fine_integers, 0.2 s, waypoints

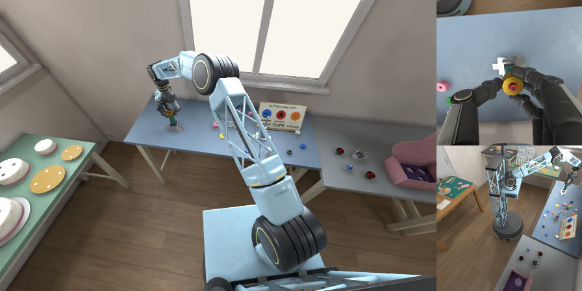R 833 409 952, 0 1 -100, 38 92 1, 38, tips 0 -25 174, 30 11 174, 0 37 179, -30 11 174. Base. Camera 13 195 1685, 58 -7 -81, -11 -99 0
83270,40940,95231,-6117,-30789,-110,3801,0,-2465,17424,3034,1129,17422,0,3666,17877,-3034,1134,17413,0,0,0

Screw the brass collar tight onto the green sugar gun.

83361,41153,95305,-12136,-28979,27,2326,0,229,16173,3034,846,17237,0,211,16838,-3034,908,17307,10,0,1
